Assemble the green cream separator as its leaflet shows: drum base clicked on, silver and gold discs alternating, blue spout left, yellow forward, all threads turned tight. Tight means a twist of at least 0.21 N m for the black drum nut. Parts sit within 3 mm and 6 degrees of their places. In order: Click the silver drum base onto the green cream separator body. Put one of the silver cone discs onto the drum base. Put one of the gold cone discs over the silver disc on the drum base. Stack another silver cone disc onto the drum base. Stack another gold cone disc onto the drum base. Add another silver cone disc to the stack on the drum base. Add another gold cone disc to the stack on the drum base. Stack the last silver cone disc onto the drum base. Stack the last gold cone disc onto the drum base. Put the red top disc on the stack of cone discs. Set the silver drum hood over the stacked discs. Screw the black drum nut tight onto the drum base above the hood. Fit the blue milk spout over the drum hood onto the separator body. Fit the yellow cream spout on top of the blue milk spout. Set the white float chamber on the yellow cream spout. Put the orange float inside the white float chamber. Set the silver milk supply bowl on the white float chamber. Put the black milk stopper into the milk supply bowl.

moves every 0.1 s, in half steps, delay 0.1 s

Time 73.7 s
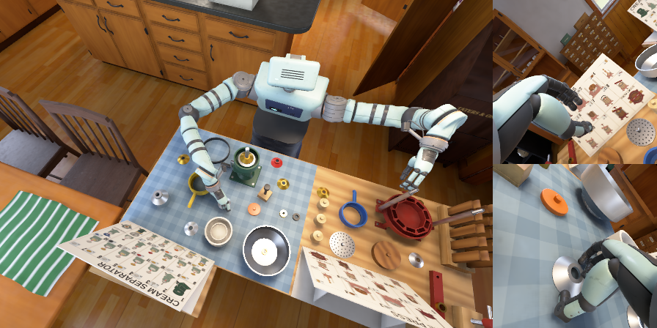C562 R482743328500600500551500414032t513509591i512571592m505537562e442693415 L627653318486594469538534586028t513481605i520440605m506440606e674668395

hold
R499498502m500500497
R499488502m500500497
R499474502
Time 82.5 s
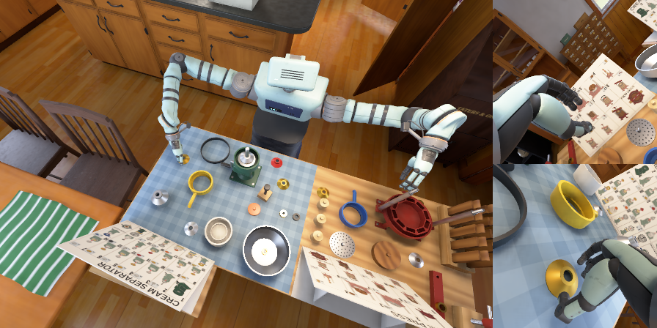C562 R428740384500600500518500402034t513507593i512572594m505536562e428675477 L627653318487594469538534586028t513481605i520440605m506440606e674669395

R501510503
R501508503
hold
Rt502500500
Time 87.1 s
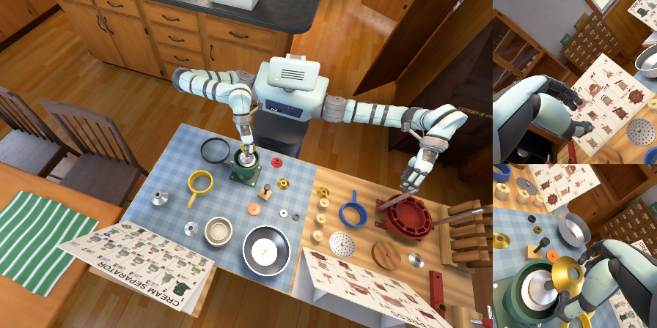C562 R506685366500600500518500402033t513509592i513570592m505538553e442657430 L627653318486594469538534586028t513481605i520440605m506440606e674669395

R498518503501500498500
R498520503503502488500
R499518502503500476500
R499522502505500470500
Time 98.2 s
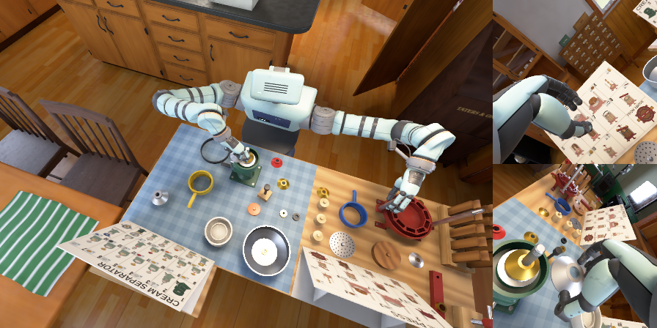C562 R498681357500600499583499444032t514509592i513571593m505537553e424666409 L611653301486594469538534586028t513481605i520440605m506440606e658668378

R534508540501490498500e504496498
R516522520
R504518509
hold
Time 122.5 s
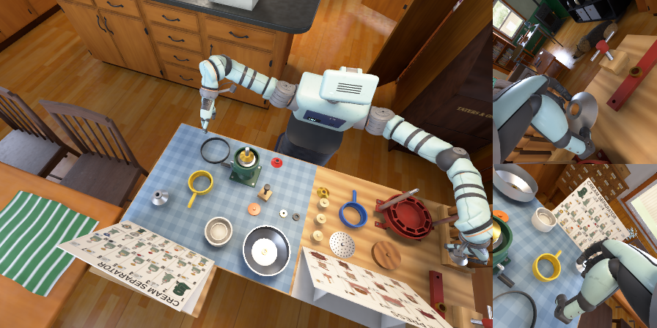C562 R470673384500600500466500406038t513505596i512574597m505537562e479669468 L685691269500600500413500549033t513492592i513430592m505463553e692667348

L500448504
hold
L502498501
hold
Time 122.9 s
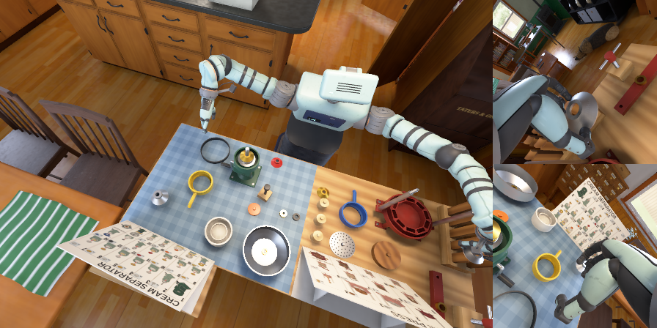C562 R470673384500600500466500406038t513505596i512574597m505537562e479669468 L684680269500600500413500549033t513492592i513430592m505463553e688662348

hold
hold
B500496500
B500490500
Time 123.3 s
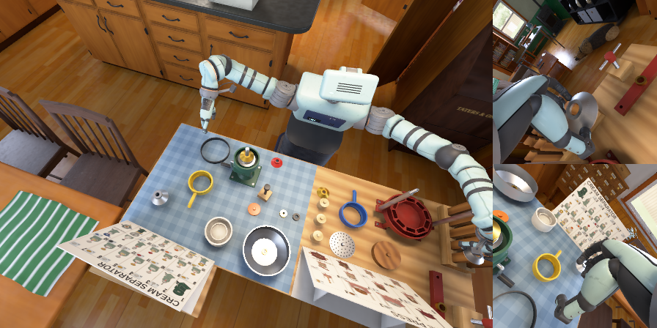C562 R470673384500600500466500406038t513505596i512574597m505537562e479669468 L685680269500600500413500549033t513492592i513430592m505463553e687662348

B500482500
B500474500
B500467500
B500461500
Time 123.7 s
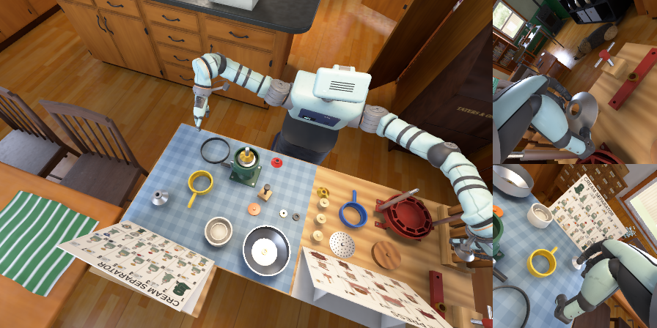C562 R462673387500600500467500406038t513505596i512574597m505537562e472669471 L676681272500600500413500549033t513492592i513430592m505463553e680662350

B500455500
B500450500
B500445500
B500440500
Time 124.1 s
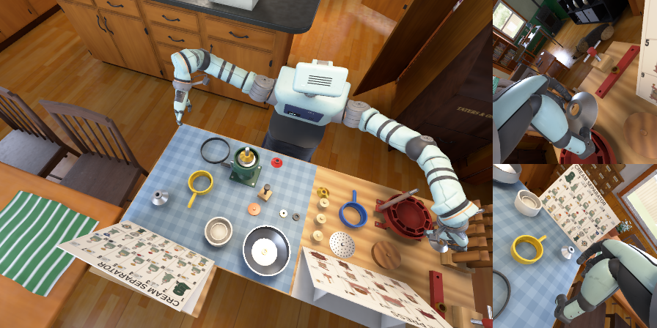C562 R442673394500600500466500406038t513505596i512574597m505537562e454669477 L657681279500600500413500549033t513492592i513430592m505463553e662662356

B500436500
B500433500
B500431500
B500429500
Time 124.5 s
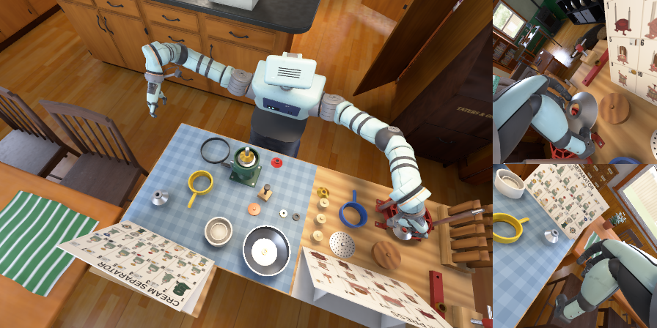C562 R415673403500600500467500406038t513505596i512574597m505537562e428669486 L630680288500600500413500549033t513492592i513430592m505463553e636662365

B500429500
B500429500
B500430500
B500432501
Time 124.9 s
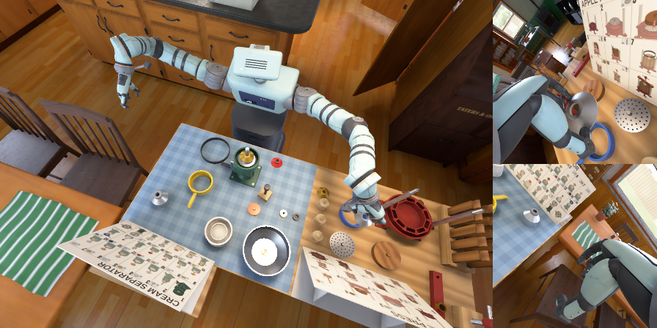C562 R385673414500600500467500406038t513505596i512574597m505537562e398669496 L600680298500600500413500549033t513492592i513430592m505463553e607662376

B500434500
B500437500
B500441500
B500446500
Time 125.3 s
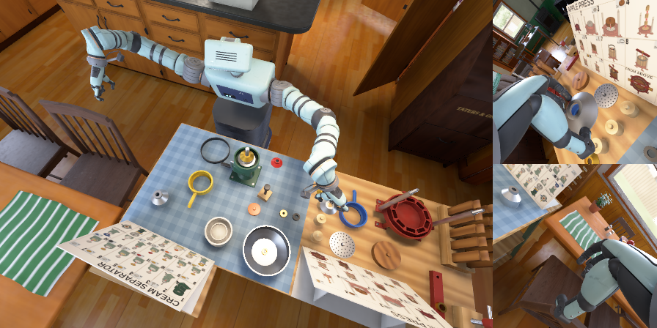C562 R358673423500600500467500406038t513505596i512574597m505537562e371669506 L573680308501600500413500549033t513492592i513430592m505463553e579662386

B500452500
B500457500
B500463500
B500470500
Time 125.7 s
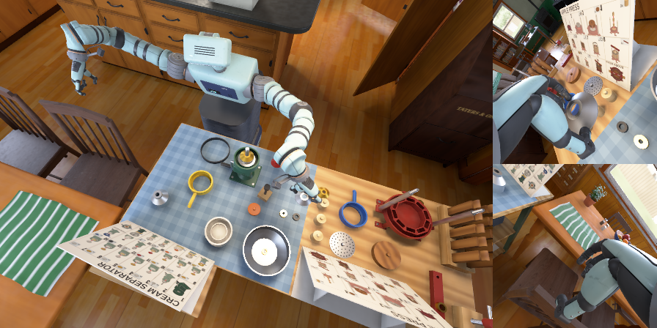C562 R339673430500600500467500406038t513505596i512574597m505537562e350669513 L554680315501600500413500549033t513492592i513430592m505463553e559662393

B500478500
B500484500
B500492500
hold
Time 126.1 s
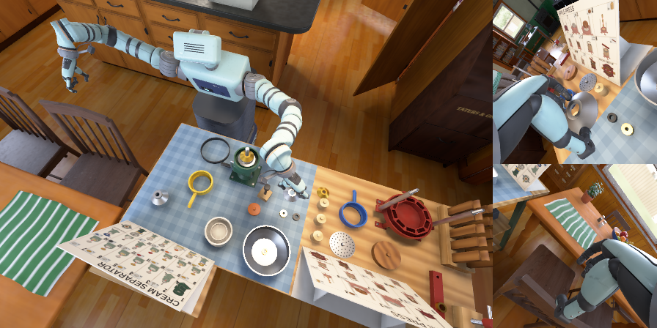C562 R330673433500600500467500406038t513505596i512574597m505537562e340669516 L545680318501600500413500549033t513492592i513430592m505463553e549662396

hold
L484490525500512500500
L459480554500524500500
L448482576502530501500
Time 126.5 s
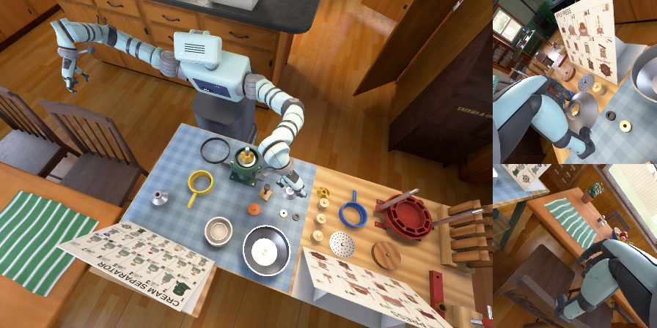C562 R331673432500600500467501406038t513505596i512574597m505537562e339669517 L542679321501600500416501554033t513492592i513430592m505463553e550662398

L443492584502532501500
L441498583503534502500
L439498582503534502500
L438498584503532502500
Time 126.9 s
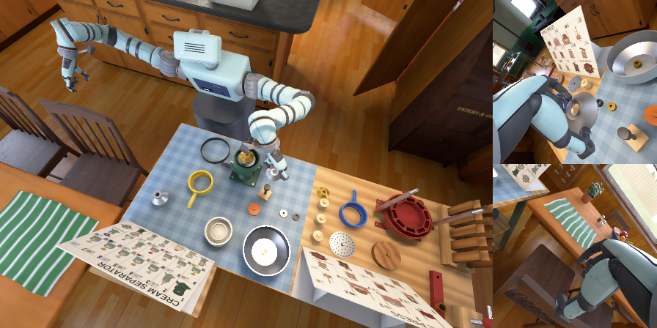C562 R330673433500600500467500406038t513505596i512574597m505537562e339669517 L530678338501600500432500573033t513492592i513430592m505463553e562661406

L440498585503532502500
L440498585503534502500
L440500581503534502500
L449504570503528502500
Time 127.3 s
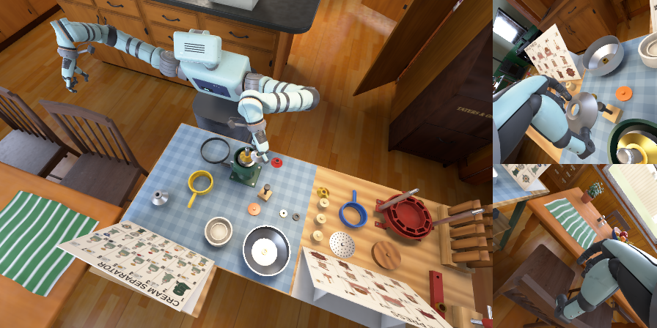C562 R330673433500600500467500406038t513505596i512574597m505537562e339669517 L516679356500600501452500588033t513492592i513430592m505463553e567660411

L459510557503522502500
L475518536504514500500
L488524519
L497516508
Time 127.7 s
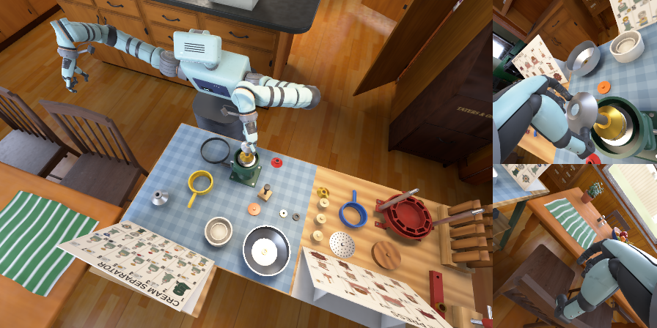C562 R330673433500600500467500406038t513505596i512574597m505537562e339669517 L508682366500600502464498593033t513492592i513430592m505463553e568659412

hold
hold
hold
L499502502499500502500
L499508502497500501500
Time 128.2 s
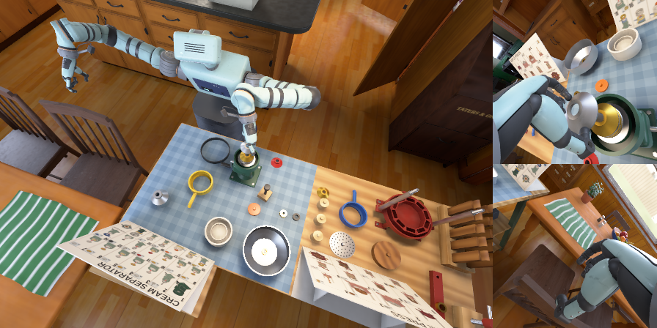C562 R330673433500600500467500406038t513505596i512574597m505537562e339669517 L508684367500600503464497593033t513492592i513430592m505463553e568660412

L500514500
L502518501499500502500
L501518503495500511500
L502518504491500522500
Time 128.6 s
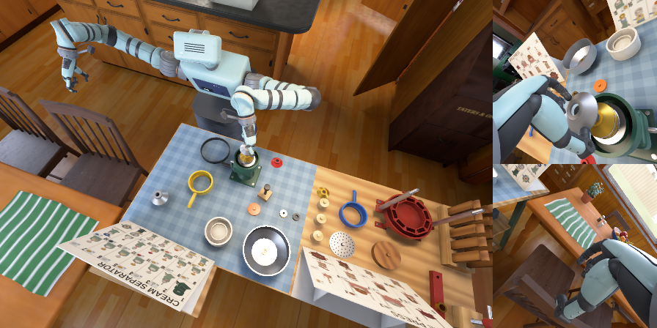C562 R330673433500600500467500406038t513505596i512574597m505537562e339669517 L508687366500600501464498593033t513492592i513430592m505463553e569661412

L503518502489500529500
L503518502489500529500
L502524501493500519500
L501528503497500508500
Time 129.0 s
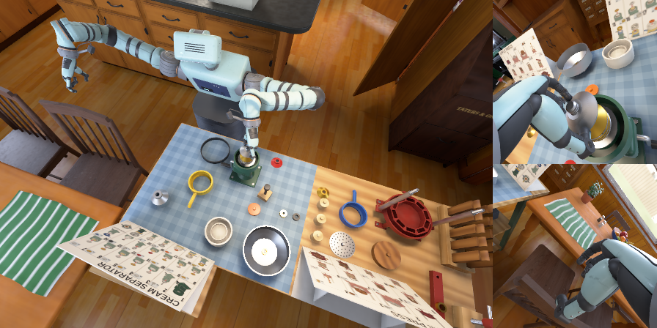C562 R330673433500600500467500406038t513505596i512574597m505537562e339669517 L507692366481598494465499593032t513492592i513430592m505463553e576666418

L499524502501500503500
L499518502
L501510503t502494499i501506500m500499499
hold
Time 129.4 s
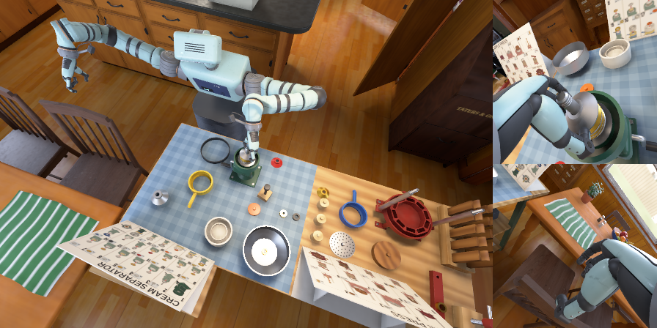C562 R330673433500600500467500406038t513505596i512574597m505537562e339669516 L507697366477597493465498594032t512492592i513430592m505463553e578668420

hold
hold
L500498500
Lt501495499i501505499
L500496500t500498500i500502500
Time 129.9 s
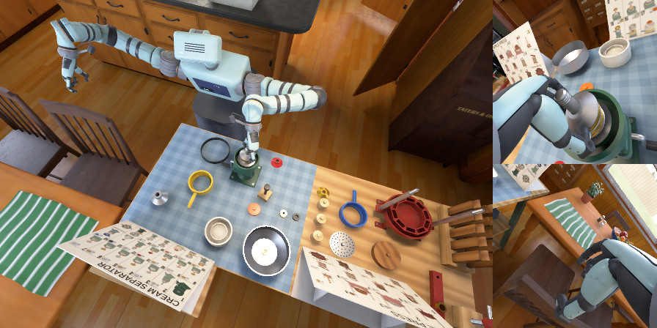C562 R330673433500600500467500406038t513505596i512574597m505537562e339669516 L507698366477597493465498594033t513491592i512430593m505462552e578668420

L500494500t500501501i500499501
L500492500t501502501i500498502
L501490503t501503503i500497503
L501482503t500503503i500497503m500501502
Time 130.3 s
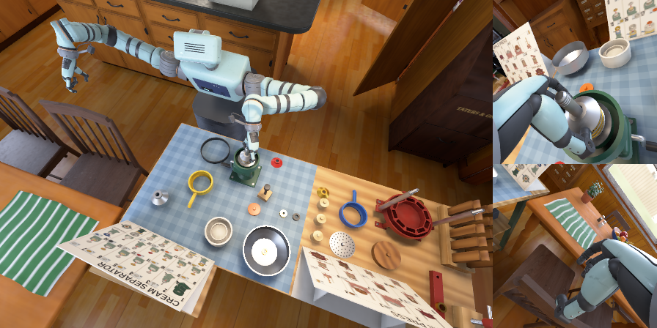C562 R330673433500600500467500406038t513505596i512574597m505537562e339669516 L507697366477597493465498594035t513492593i512428594m505462552e578668420

L501474503m500500505
L501466503m500500505
L501456503m500500505
L502438501m500500505
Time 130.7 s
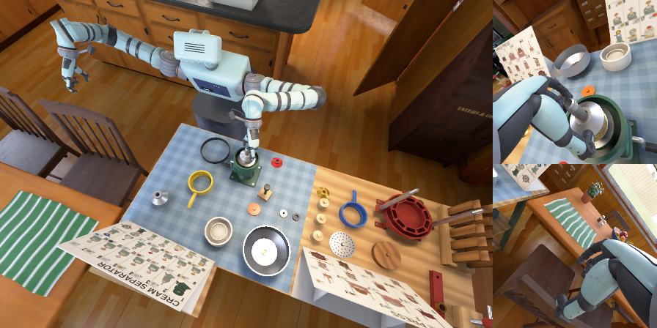C562 R330673433500600500467500406038t513505596i512574597m505537562e339669517 L507692366477597493465498594038t513495595i512426596m505463557e577667419

L507430500500498500500
L535456493499488497500m500501503
L565494486500478496500
L584524482501472494500
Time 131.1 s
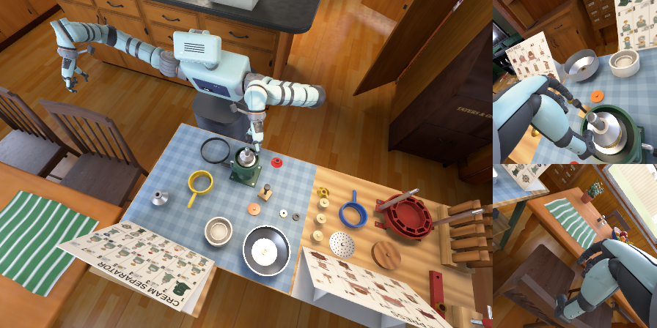C562 R330673433500600500467500406038t513505596i512574597m505537562e339669517 L512681365479597492459498591038t513495596i512426596m505463562e576665418

L591538479501472494500
L589542478503472495500
L587544479504470493500
L585544480504470493500
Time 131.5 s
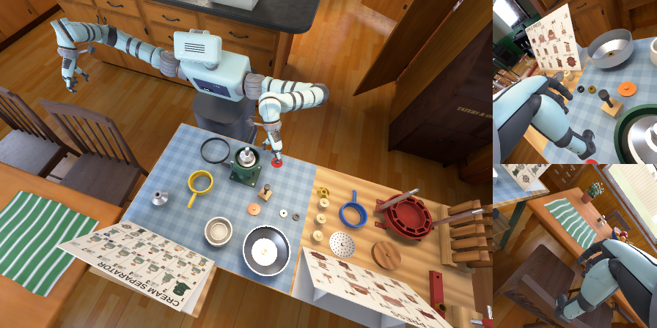C562 R331673433500600500467500406038t513505596i512574597m505537562e339669517 L532690360484598491440498580038t513495596i512426596m505464562e582669425

L585544480504472493500
L587544479503472495500
L587544479503472495500
L587544479504472493500
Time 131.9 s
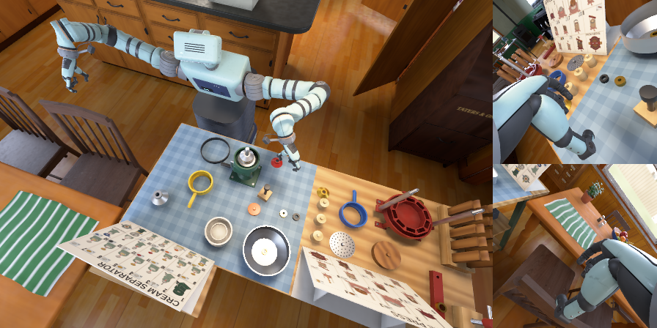C562 R330673433500600500467500406038t513505596i512574597m505537562e339669517 L551701355490599491424498565038t513495596i512426596m505464562e585671431

L587544479504470493500
L587542479503472495500
L587542479505472496500
L587544479505472496500
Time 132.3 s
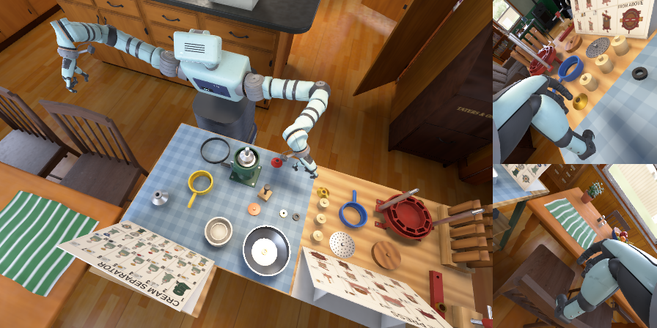C562 R330673433500600500467500406038t513505596i512574597m505537562e339669517 L570711350495600494412499548038t513495596i512426596m505464562e586672432

L587544479505472496500
L586544476505472496500
L583546476505472496500
L571556481502476497500
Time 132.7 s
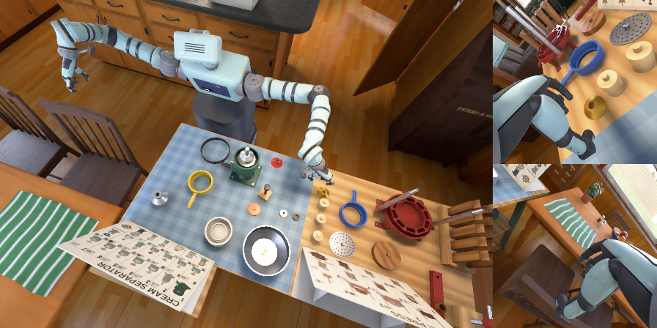C562 R331673433500600500467500406038t513505596i512574597m505537562e339669517 L589721345498600498404499528038t513495596i512426596m505464562e584673427

L553560486501482498500
L529538492501490498500
L508510498
L499498502
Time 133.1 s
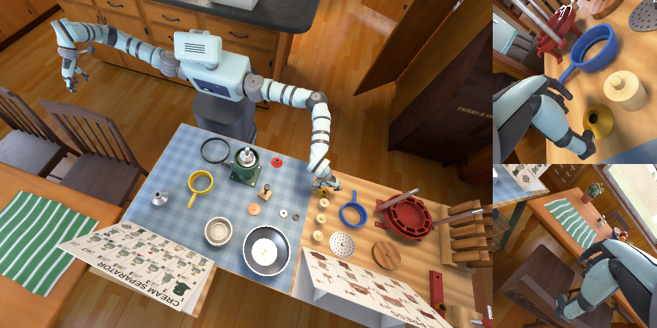C562 R331673433500600500467500406038t513505596i512574597m505537562e339669517 L599732342500600500401500516038t513495596i512426596m505464562e581675421

hold
hold
hold
L497498501
hold
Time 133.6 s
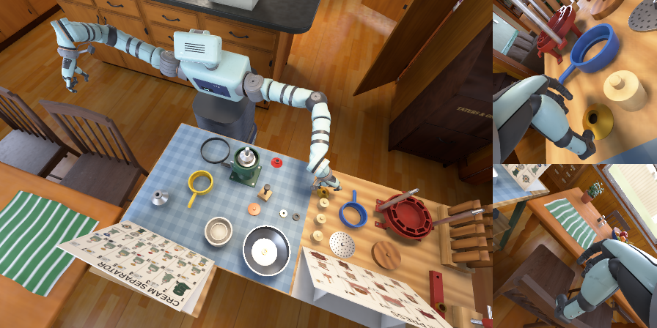C562 R331673433500600500467500406038t513505596i512574597m505537562e339669517 L599731342500600500401500516038t513495596i512426596m505464562e581675421

hold
L499496502
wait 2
L501506503500498500500t500499500i501502500
L500516504t500495500i501506500m500500499
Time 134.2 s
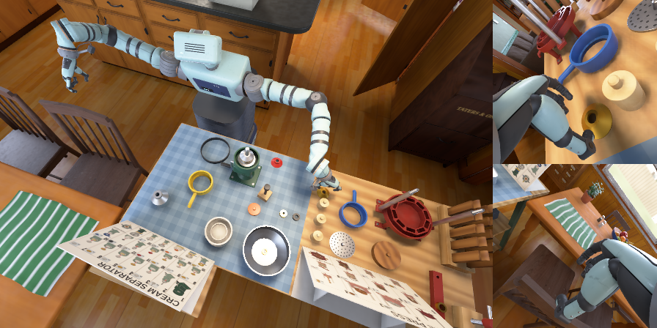C562 R331673433500600500467500406038t513505596i512574597m505537562e339669517 L599732342500600500401500517038t513495596i512426596m505464562e581675421

L500524504t499499500i500502500m500499500
L501526503t500495500i500505500m500500499
L501526503t500492499i500508498m500500497
L501522503t501490499i501510498
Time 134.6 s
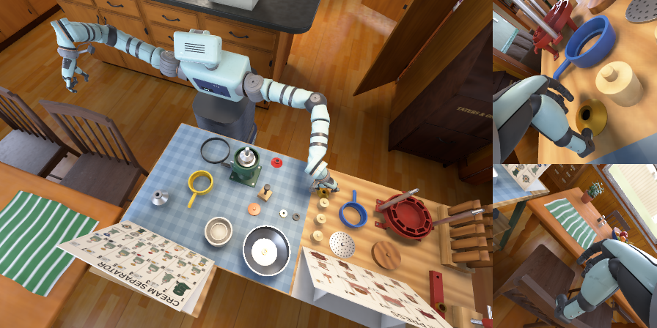C562 R331673433500600500467500406038t513505596i512574597m505537562e339669517 L599737342500600500401500516033t513492596i513429596m505463562e581676420

L501518503m500500497
L499514502t500506500i500494500m500500503
L499514502t500504496i500495496
L500516500t500509498i499490499
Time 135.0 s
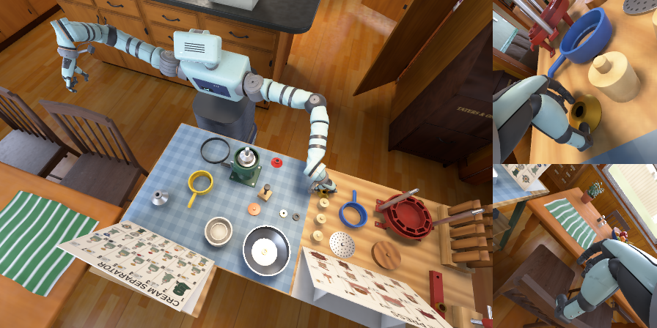C562 R330673433500600500467500406038t513505596i512574597m505537562e339669517 L599741342500600499401500516023t513486595i513436594m505464559e581677419

Lt500507498i499493499
L502506501t500506500i499494501
Lt501503500i500498501
Lt501502501
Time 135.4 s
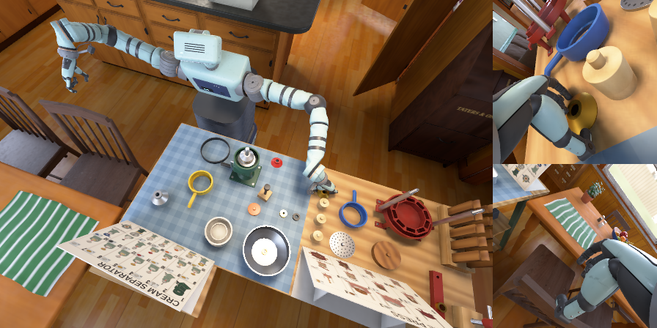C562 R330673433500600500467500406038t513505596i512574597m505537562e339669516 L599743342500600500401500516036t513494592i512427592m505464562e580678419

Lt500498499i500504499
Lt500493499i500507499
L500506500
L502506501t500494499i500505499
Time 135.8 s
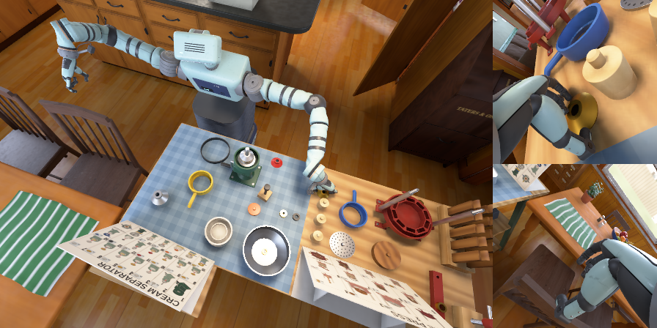C562 R330673433500600500467500406038t513505596i512574597m505537562e339669517 L599743342500600500401500516033t513492591i513430592m505464562e580678419

Lt500498500i500503500
Lt500496500i501506500m500500498
Lt500495500i501508499m500500497
L503500502
L503490502t500494500m500500497
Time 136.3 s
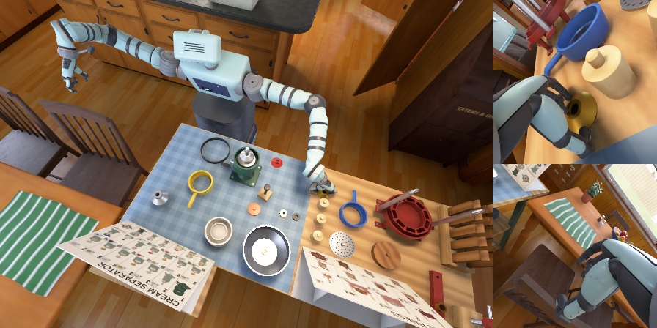C562 R330673433500600500467500406038t513505596i512574597m505537562e339669517 L598743342500600500401500516032t513491591i512429592m505464561e580678418

L503476502m500500497
L501462503
L498454503
L496446502m500500497
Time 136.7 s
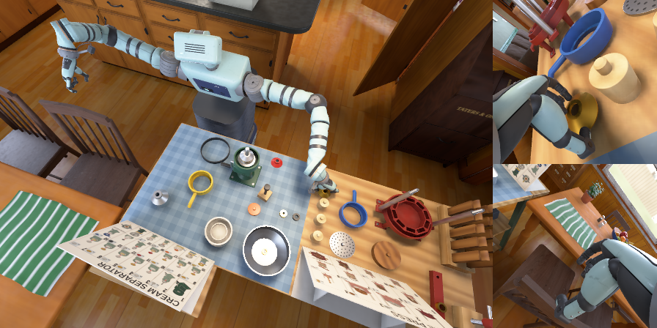C562 R331673433500600500467500406038t513505596i512574597m505537562e339669516 L599739342500600500401500516032t513492592i513430592m505463557e581677420

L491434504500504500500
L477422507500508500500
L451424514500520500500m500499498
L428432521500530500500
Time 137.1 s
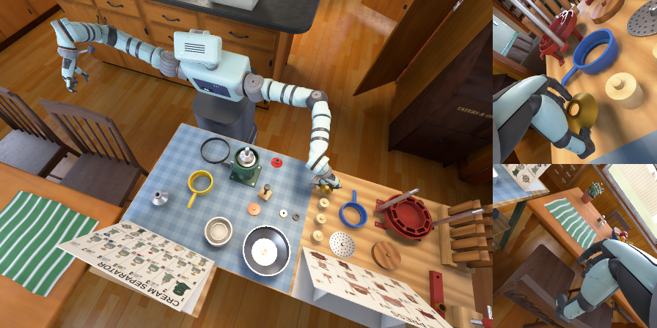C562 R331673433500600500467500406038t513505596i512574597m505537562e339669517 L596725343500600500402500519032t513492592i513430592m505463554e582674423

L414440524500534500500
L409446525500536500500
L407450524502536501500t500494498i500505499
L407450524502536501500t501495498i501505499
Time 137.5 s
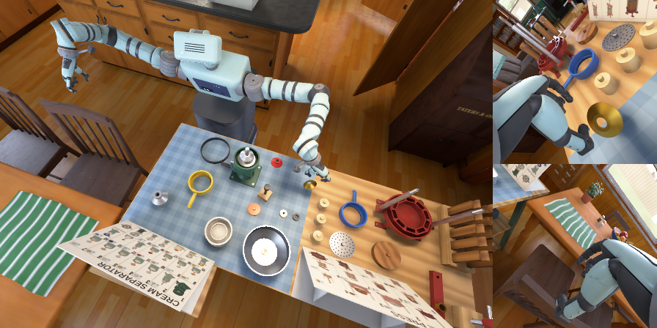C562 R331673433500600500467500406038t513505596i512574597m505537562e339669517 L579712348500600499409501542025t513487592i513435591m505462553e584671429

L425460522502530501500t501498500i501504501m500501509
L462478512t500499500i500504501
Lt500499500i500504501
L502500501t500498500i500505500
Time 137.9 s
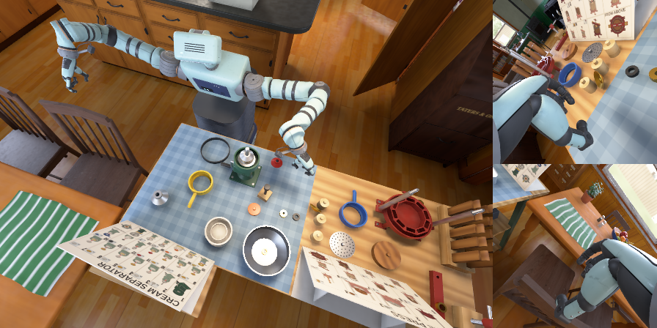C562 R330673433500600500467500406038t513505596i512574597m505537562e339669516 L564704351501600499420501559018t514483591i514440591m505464559e584671430

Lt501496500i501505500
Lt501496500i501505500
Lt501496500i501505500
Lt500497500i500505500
